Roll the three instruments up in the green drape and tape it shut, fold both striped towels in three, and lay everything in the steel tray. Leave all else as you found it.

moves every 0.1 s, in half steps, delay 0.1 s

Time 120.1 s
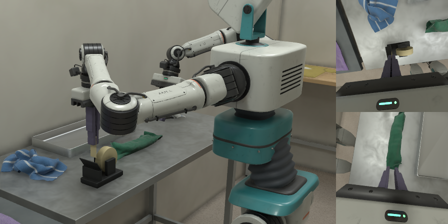C516 R495637693479593469417500556017e578554734 L447623585500600501555499583001e473579518

hold
hold
R497502495498500501540 L503496512498508501500
R492504488497500502540 L509490528498516501500
R486506480493500505540 L514484541500526500500e478494532
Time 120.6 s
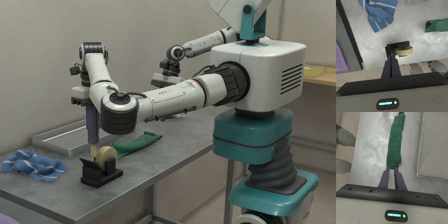C516 R494637693479592468417500556017e578554734 L448622585500600500557500582001e472579519

R481506476492500506540 L518482551500532500500e473484543
R482506474490500507540 L518482555500534500500e473478545
R482506474490500507540 L517488556502534499500e476476546
R484506477492500506525 L517492556501534497500e477474545
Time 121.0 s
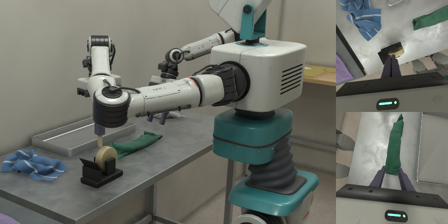C516 R491638689476590464417500556047e577557734 L451619595499600500572501570001e467577528

R485506479492500506500 L517496556501534497500e479470544
R485508479492500506500 L517498556501534494500e480478548
R486508480493500505500e496510501 L517502556499534491500e483480550
R486506480495500503500e488506496 L514508556499532488500e484482555
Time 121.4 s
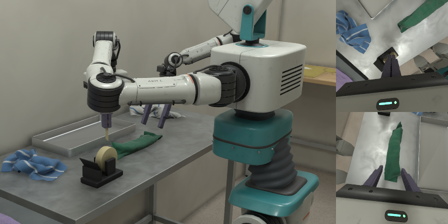C516 R487640683471586457417500555078e575560734 L455617609502600499589498545001e462571538

R488506482495500503500 L514508556500532490500e487488555
R488506482495500503500 L514510556499534491500e489486561
R488506482495500503500 L514512556499534491500e491486564
R489506484495500503500 L513512554498532489500
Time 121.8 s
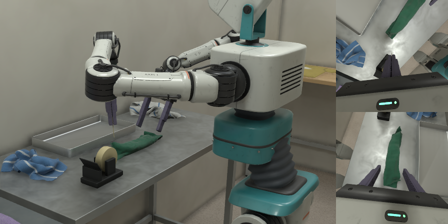C516 R484642679469583454417500555082e573562733 L458619621510599496597491521001e459568551

R490508485495500503500 L512514553499532488500
R491508487495500503500 L512516550500532490500e499498559
R492508488495500503500 L511516548499532491500e503486561
R493508490495500503500 L510514546499532491500
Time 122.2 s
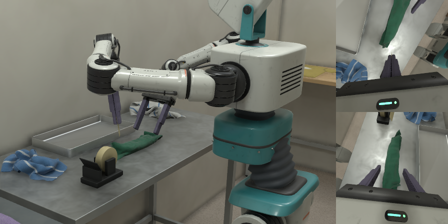C516 R482643676468581451417500555082e571565733 L461622632516598492599484499001e458567565

R494510492497500502500 L510514546500530490500
R495510493 L509514542501524487500
R497512492 L512516538500520486500
R497514495 L513518537497520485500e515502557
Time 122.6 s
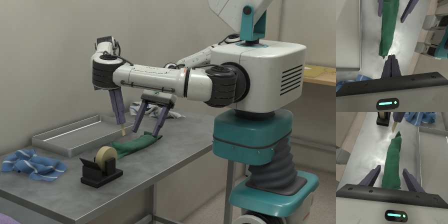C516 R481645673466579449417500555082e570568733 L463625643523596486593474475001e459567579

R498516497 L510520536497520485500e519494560
R498518497 L508520536500518486500
R498520497 L508520536500518486500
R498518497 L509520530500518486500
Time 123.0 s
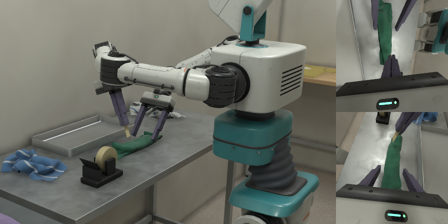C516 R480649672466579449417500555082e569570732 L466630651532593480585463462001e463568592

R499516498 L508520526498516487500
R500514500 L505516521499514491500
R500510500 L505512514500510493500
R500506500 L502506506
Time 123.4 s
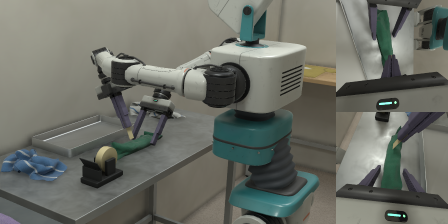C516 R480653672466579449417500555082e568572732 L467634658538589475575454452001e470572605

hold
hold
L500500500
R500498500498500501496
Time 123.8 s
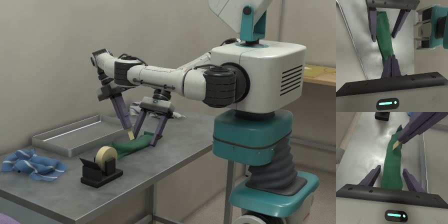C516 R480653672466579449417500555082e568573732 L468635658539588474574453451001e471573607

hold
R502500499500500500500
hold
R500500500500500500496
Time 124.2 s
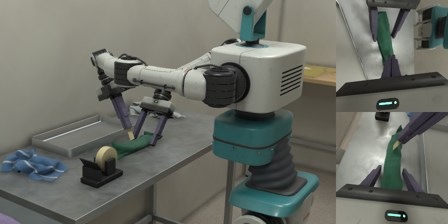C516 R480653672466579449417500555078e568573732 L468635658539588474574453451001e471573607

hold
R500500500500500500496
R500500500
R500500500500500500496
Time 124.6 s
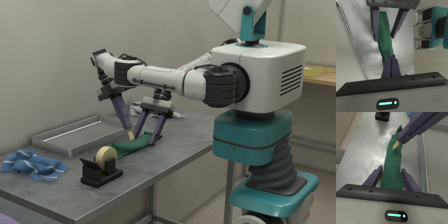C516 R480653672466579449417500555070e568573732 L468635658539588474574453451001e471573607

hold
R500500500500500500496
hold
R500500500500500500496
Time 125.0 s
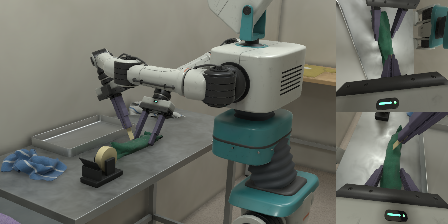C516 R480653672466579449417500555062e568573732 L468635658539588474574453451001e471573607

hold
R500500500500500500496
hold
R500500500500500500496
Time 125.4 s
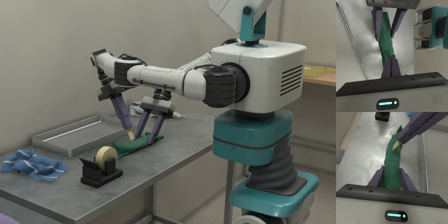C516 R480653672466579449417500555054e568573732 L468635658539588474574453451001e471573607

hold
R500500500500500500496
hold
R500500500500500500496
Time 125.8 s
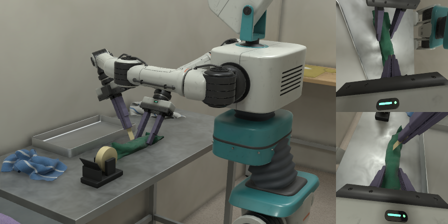C516 R480653672466579449417500555046e568573732 L468635658539588474574453451001e471573607

hold
R500500500500500500496
hold
R500500500500500500496
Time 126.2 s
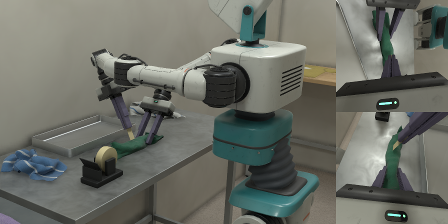C516 R480653672466579449417500555039e568573732 L468635658539588474574453451001e471573607

hold
R500502500500500500496
hold
R500500500500500500496
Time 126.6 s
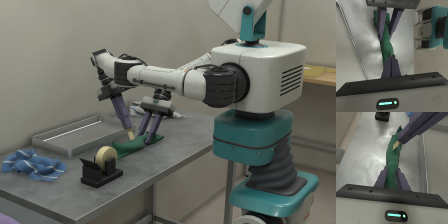C516 R480653672466579449417500555032e568573732 L468635658539588474574453451001e471573607

hold
R500502500500500500496
hold
R500502500502500499496
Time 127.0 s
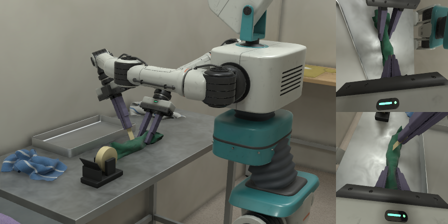C516 R480653672465578449417500556028e568573732 L468635658539588474574453451001e471573607

hold
hold
hold
hold
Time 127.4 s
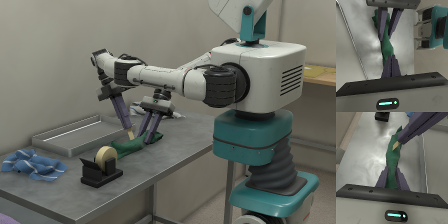C516 R480653672466579449417500556027e568572732 L468635658539588474574453451001e471573607

hold
hold
hold
hold
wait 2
